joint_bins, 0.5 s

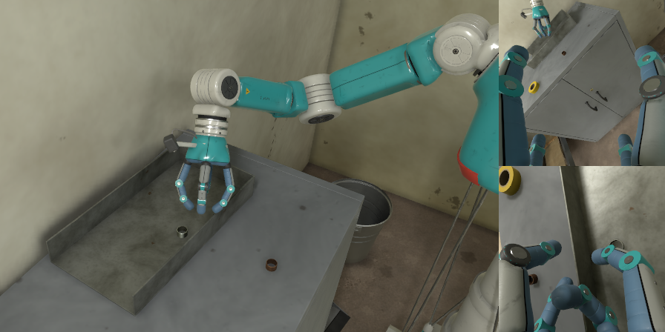R joints 7 48 26 91 -111 89 -41, 442 -549 78, 51 30 -81, -69 -41 -59, 6, tips 0 -36 123, 23 0 123, 0 -17 79, -23 0 123. L joints 30 29 -16 122 -89 79 -117, 358 60 204, -6 -90 -43, -100 4 7, 126, tips 0 73 123, 73 0 123, 0 -73 123, -73 0 123. Torso joints 521. Camera 1000 -136 734, -67 -39 -63, -56 82 8

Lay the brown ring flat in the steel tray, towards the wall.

100 99 119 204 106 122 177 12 128 128 128 128 128 128 128 128 128 128 128 128 128 128 128 128 128 128 128 255 128 128 128 128 128 128 128 128 128 128 128 128 128
